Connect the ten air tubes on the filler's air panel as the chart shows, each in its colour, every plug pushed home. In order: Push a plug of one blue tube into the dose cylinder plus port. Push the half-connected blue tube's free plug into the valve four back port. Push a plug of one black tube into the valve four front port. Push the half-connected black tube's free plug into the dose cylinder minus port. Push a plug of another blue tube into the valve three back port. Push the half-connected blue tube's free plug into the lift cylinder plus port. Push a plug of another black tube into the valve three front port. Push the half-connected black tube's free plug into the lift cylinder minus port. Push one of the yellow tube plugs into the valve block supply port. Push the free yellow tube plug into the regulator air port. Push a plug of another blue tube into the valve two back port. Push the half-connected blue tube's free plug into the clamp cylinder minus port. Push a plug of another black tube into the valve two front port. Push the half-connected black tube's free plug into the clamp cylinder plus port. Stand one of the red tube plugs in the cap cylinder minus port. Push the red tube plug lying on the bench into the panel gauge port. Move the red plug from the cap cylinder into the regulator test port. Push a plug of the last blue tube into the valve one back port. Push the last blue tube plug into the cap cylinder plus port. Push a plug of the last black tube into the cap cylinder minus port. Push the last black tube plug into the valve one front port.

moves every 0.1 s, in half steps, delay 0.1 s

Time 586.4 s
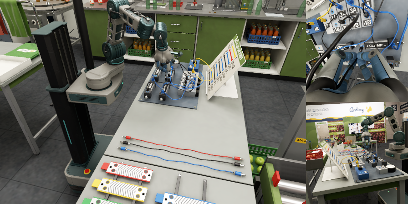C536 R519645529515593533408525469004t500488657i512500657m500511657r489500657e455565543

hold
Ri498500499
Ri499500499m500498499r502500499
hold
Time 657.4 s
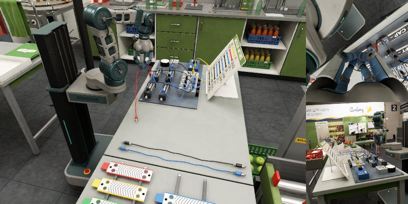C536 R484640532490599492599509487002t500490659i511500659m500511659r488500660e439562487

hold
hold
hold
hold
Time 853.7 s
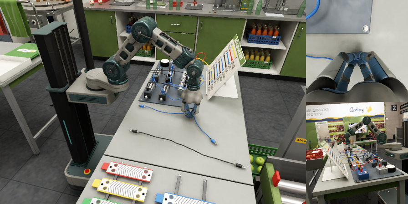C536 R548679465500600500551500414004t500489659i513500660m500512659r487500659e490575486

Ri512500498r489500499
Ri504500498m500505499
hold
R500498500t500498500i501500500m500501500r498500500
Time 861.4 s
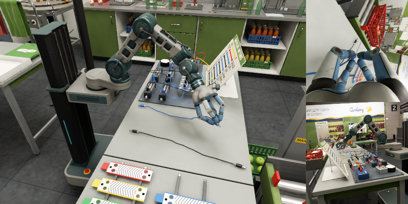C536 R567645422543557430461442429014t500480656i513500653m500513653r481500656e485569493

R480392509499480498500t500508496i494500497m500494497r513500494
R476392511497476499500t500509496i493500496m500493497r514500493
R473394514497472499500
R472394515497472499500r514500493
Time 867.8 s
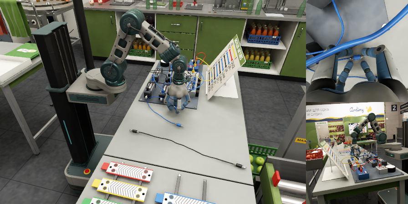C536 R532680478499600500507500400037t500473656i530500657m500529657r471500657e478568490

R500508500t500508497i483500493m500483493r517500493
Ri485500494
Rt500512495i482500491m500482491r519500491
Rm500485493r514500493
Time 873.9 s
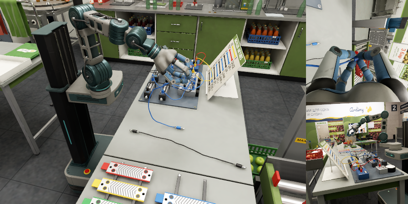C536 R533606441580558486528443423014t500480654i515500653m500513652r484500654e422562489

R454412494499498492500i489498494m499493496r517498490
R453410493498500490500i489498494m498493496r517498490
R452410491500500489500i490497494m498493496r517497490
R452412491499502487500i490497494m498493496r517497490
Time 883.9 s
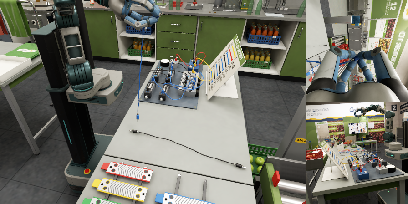C536 R502548436594529481506432427016t500480654i516500654m500516654r484500654e405561491

Rt499508496i498494499m497501500r514496492
Rt499508496i498494499m497500500r514496492
Rt499508496i499495500m500492496r513497493
Rt499508496i499495500r513497493
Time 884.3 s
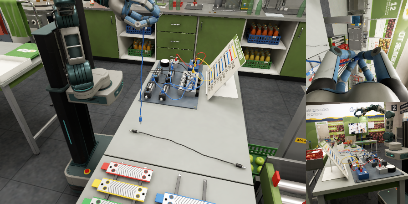C536 R502548436594529481506432427016t500480654i516500653m500515654r484500653e405561491

R500504500t499508496i498494499m501498499r513496493
R496524502501500502500t499508496i497494499m501501500r513496493
R497546508501496506500t499508497i497494499m501501501r513496493
R505562520502490514500t499508496i497494499m501500500r513496493
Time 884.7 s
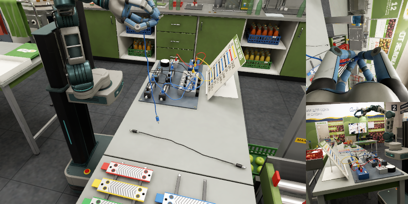C536 R501553437593531482508433426015t500480654i516500654m500514653r484500654e404562493

R517568532504484518500t499509496i496494498m501498499r514496492
R530566543505482520500t499510495i494494497m501496498r516496491
R541556552503482521500t499512494i492494496m501494497r518496489
R551546554501486522500t499512493i491494495m501493496r519496488
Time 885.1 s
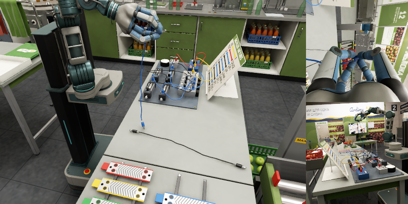C536 R507567446590544494526437427014t500480654i515500653m500513653r484500654e406562492

R561542552502488519500t499512494i491494496m500494497r519495488
R565542547501492517500t499512494i492494496r519495488e526500490
R566544540499496518500t499511495i492494496r518495489
R566548534500500520500t499511495i492493496r518495489
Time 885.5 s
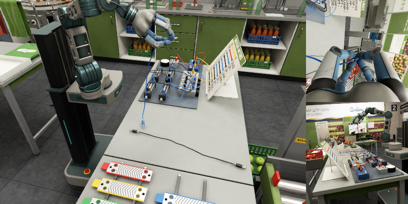C536 R522578458582557500541442429014t500481654i515500653m500513652r485500653e413562490

R567552527500504520500t499512494i492493496m500495498r519495489
R566556521502504519500t499512493i492493496r520495488
R563558518501504517500t499512493i492493496r519495488
R562560512499506518500t499512494i492493496m500496498r518495489
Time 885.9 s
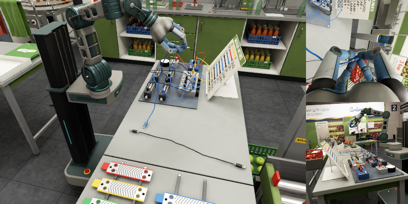C536 R534589462574567499546448428013t500481654i515500653m500513653r485500653e424562489

R562564507499508518500t499511495i492493496r518495489
R558568502501508517500t499511495i492493496r518495489
R555570500501510517500t499512494i492493496r519495488
R554570498500512515500t499513493i493493496r519495488
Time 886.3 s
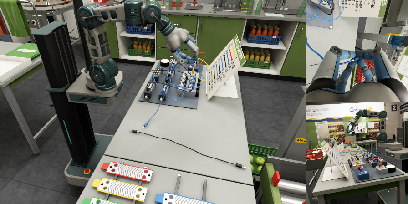C536 R547604463564576496549455425014t500481654i515500653m500513653r485500653e437561489

R554572498500512515500t499512493i493493496r519495488
R550574495500514515500t499512494i493493496r519495488
R551572490502516514500t499511495i493493496r518495489
R551572490501516513500t499510495i493493496m500497498r518494489
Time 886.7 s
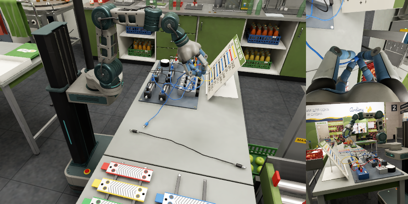C536 R557620462554584491546462420013t500481654i515500653m500513653r485500653e453562488

R552574488501516513500t499512494i493493496r519494488
R549572482503518512500t499513493i493492496r520494487
R550572480503522512500t499513494i493492497m499497499r519494488
R548572476503524512500t499512494i493492497m499497499r518494489
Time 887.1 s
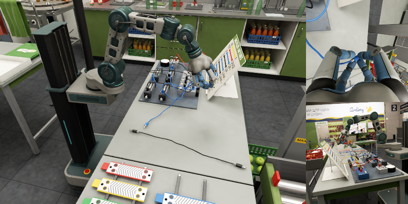C536 R568636459544589487539468414014t500481654i515500653m500513653r485500653e471566488

R548572476502524510500t499511495i493492497m499497499r518494489
R547572472504526509500t499511494i493492497m499497499r518494489
R546574471504526509500t499511494i493492497m499497499r518494489
R544576471504526509500t499512493i493492496m499497498r519494488
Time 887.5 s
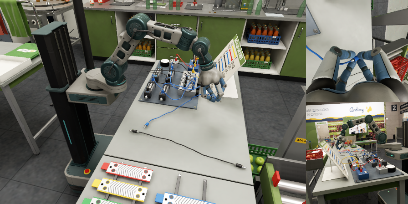C536 R578652454533593483525474407014t500481654i515500653m500513653r485500653e489575487

R542576470504524509500t499512494i493492496m499497498r518494488
R537574466506524508500t499511495i493492497m499497499r518494489
R532572464506522508500t499511495i493492497m499497499r518494489
R525566467505520506500t499512494i494492497m499497499r518494489
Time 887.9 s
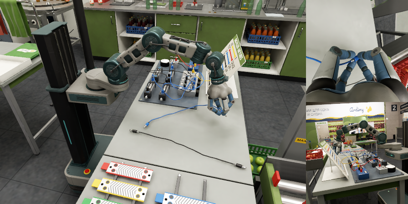C536 R586668448522596482511480403014t500481654i515500654m500513653r485500653e505590484

R520556476504516505500t499513493i493492496m499497498r519494488
R512542484503512503500t499512493i493492496m499498498r518494488
R508530490503508501500t499507497i499494499m498503501r511496494
R504516494t499506497i499494499m498503501r511496494
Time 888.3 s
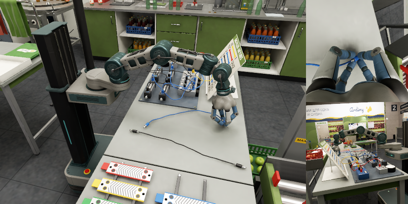C536 R588678444517597484502483401014t500481654i515500653m500514653r484500653e511602482

Rt499507497i499494500m498502502r513496493
R500498500t499508496i498494499m498501500r514496492
Rt499508496i498495499m500493496r513497493
Rt499508496i498495499r513497493
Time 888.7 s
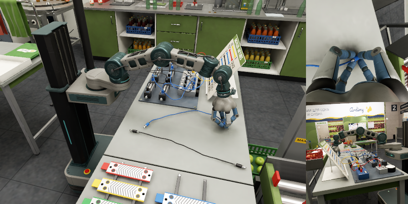C536 R589678444518597483502483401016t500480654i516500653m500515653r484500654e511603482

R500502500t499508496i497494499m501498499r512496493
R500504500t499505498i498497500m501501501r509497496
Rt500502500i499499500r503499499
Rt500499500i501500500m500502500r499500500
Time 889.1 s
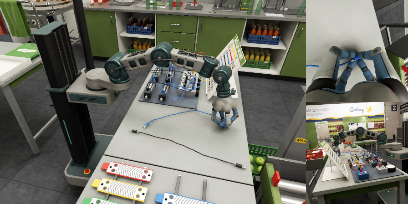C536 R589679444518597483502483401015t500480655i516500654m500514653r484500654e512603482

Rt500497500i504500500m500504500r497500500
Rt500495500i508500501m500508501r494500500
Rt500484501i518500502m500518503r482500501
Rt500483502i517500503m500518504r481500502
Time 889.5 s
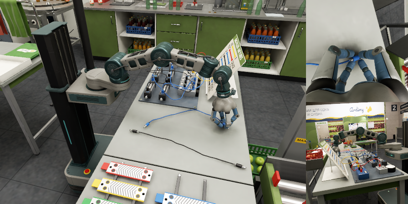C536 R589679444518597483502483401030t500473655i523500655m500522654r477500655e512603482

Rt500489502i513500502m500515503r486500502
Rt500494502i507500502m500509502r493500502
Rt500496502i504500501
R500498500t500498501i502500501m500501501
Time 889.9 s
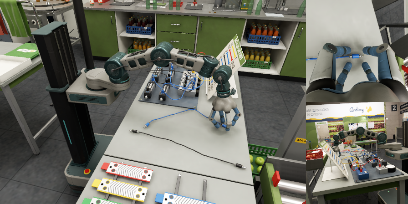C536 R589678444518597483501483401054t500463657i536500657m500536657r464500657e511603482

R499480503497500499500t500504499i491500497m500490497r508500498
R498456501492500493500t500512496i481500493m500480493r518500494
R491436500481500482500t500516494i475500490m500475490r524500490
R483430497472502473500t500500501i501500502m500502502r499500502e436404522
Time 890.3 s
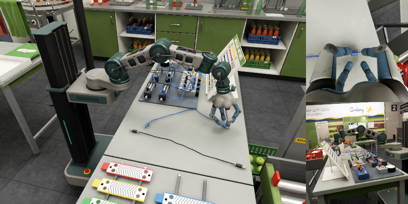C536 R588668444527593475499474404023t500475653i518500650m500517651r481500651e507593484

R473444494465504465500t500497504i506500506m500507506r495500505
R467462491461504463500t500496505m500510507
R465478491465502465500t500501502i503500503
R470488492469502470500t500502500i498500500m500498500r501500500
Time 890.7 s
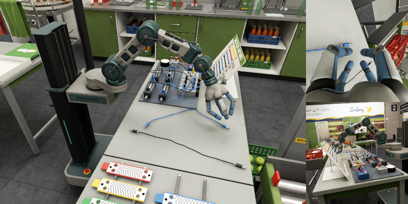C536 R583660442547576454489454412038t500470658i527500658m500527657r473500657e492577489

R477496493477502478500t500507497i489500496m500489496r511500496
R485500496482502484500t500502500i501500500m500501500r500500501
Ri502500501m500503501r498500501
R497500499
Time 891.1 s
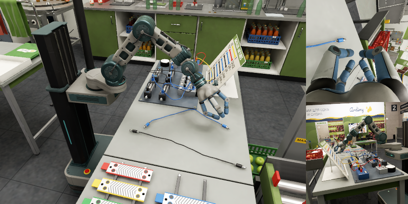C536 R579659440555563445481445419032t500474657i525500657m500525657r476500657e490575491

R500500500500500500500
Rm500501500
Ri501500500
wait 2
R516512510499502498500
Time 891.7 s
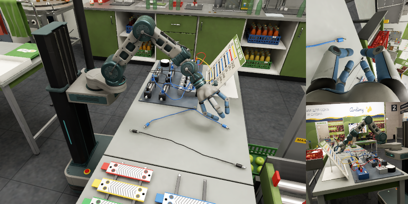C536 R579659440555563445481445419035t500473658i527500658m500527657r473500657e490575491

R531526521497504497500
R540542526493504494500
R537552519492504493500
R526554510496504495500
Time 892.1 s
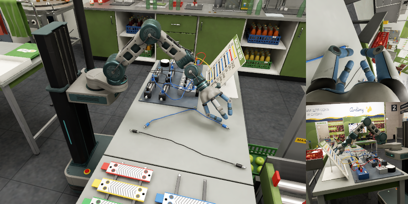C536 R587667444555558441477443421035t500473658i527500658m500527657r473500657e500583496

R515552504
R506540499
R502530499t500501500i499500500r501500500
R500522500t500505498i494500498m500495498r506500498
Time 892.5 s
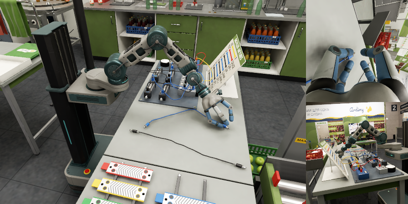C536 R589676444555558440475442422035t500473658i527500658m500527657r473500657e506589497

R500518500t500503500i497500500m500497500r503500500
R497520499500500500500t500504499i493500498m500493498r506500498
R499522498t500506498i488500495m500488495r510500496
Rt500508496i483500492m500484492r514500493
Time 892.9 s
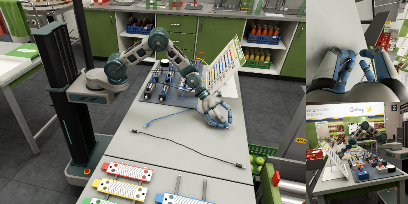C536 R589678445556557440475442422021t500480655i520500656m500520655r481500655e507591497

Ri487500493
R497506499i493500496m500493496
R497482499m500497499r511500495
R497472499
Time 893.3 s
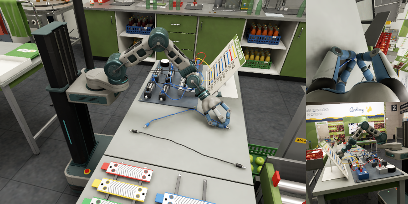C536 R589678445555558440475442422012t500481655i510500651m500511651r481500655e506589497

R500476500
Rt500503499i503500501m500502501r506500497
Rt500499500i507500503m500507503r501500499
Rr501500500
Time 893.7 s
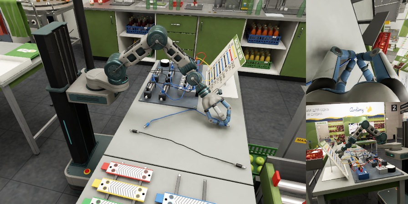C536 R589675445555558440475442422015t500480655i513500652m500513652r481500655e505588497

R499498498t500501499
R498484496500496500500t500503499i501500501m500501501r503500499
R495462494500492500500r504500499
R491432489500486500500m500499500
